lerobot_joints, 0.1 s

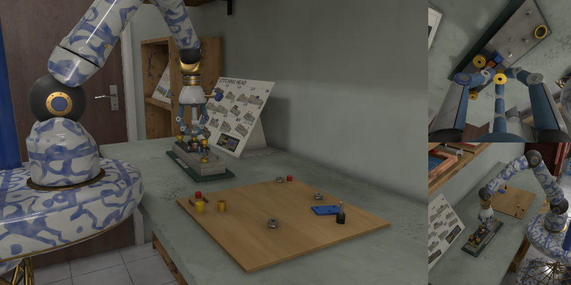R joints 0 31 38 105 -24 53 -144, 453 218 120, 1 -1 -100, -98 -22 0, 20, tips 0 -17 146, 15 9 146, -16 9 146. Torso joints 587. Base. Camera 39 -784 351, 42 87 -24, 90 -44 -1
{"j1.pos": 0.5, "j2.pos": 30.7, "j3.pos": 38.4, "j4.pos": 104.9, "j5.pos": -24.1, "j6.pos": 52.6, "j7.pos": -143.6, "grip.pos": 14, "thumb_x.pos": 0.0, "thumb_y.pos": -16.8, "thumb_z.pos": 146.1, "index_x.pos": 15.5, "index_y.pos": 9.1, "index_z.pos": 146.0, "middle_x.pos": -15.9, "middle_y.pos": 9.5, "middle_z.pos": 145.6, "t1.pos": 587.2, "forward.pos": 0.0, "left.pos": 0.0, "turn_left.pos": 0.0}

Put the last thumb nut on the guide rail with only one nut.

{"j1.pos": -1.6, "j2.pos": 32.0, "j3.pos": 38.8, "j4.pos": 104.6, "j5.pos": -25.7, "j6.pos": 51.7, "j7.pos": -143.7, "grip.pos": 3, "thumb_x.pos": 0.0, "thumb_y.pos": -3.1, "thumb_z.pos": 139.3, "index_x.pos": -1.4, "index_y.pos": -1.7, "index_z.pos": 136.1, "middle_x.pos": -0.2, "middle_y.pos": 0.4, "middle_z.pos": 136.8, "t1.pos": 587.2, "forward.pos": 0.0, "left.pos": 0.0, "turn_left.pos": 0.0}
